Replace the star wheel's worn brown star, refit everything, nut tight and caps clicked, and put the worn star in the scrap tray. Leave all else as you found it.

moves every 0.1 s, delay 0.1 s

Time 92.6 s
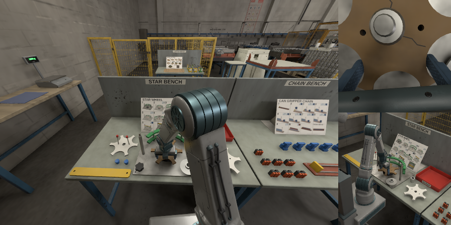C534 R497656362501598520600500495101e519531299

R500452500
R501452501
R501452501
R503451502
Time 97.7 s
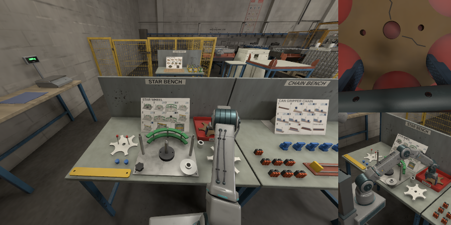C534 R595672426501598520600500496101e559572346

hold
hold
hold
R500492499
R500483499
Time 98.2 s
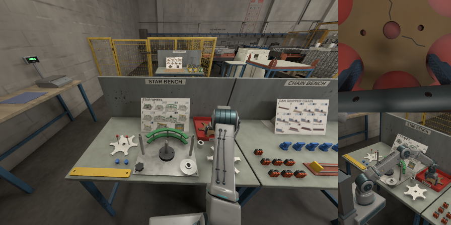C534 R595672426501598520600500496110e559571345

R500472499
R500465498
R499465488
R499470476
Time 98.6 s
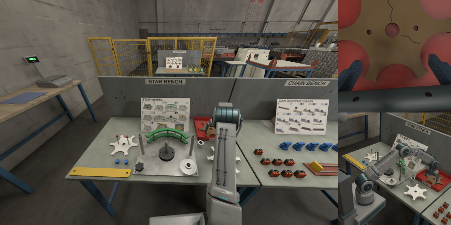C534 R595660425501598521600500496110e558564341

R499476463
R499481455
R498484451
R498487449
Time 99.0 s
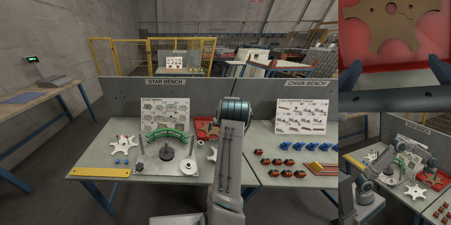C534 R594649406501598521600500496110e556548327

R498489448
R498490449
R499491449
R499492448
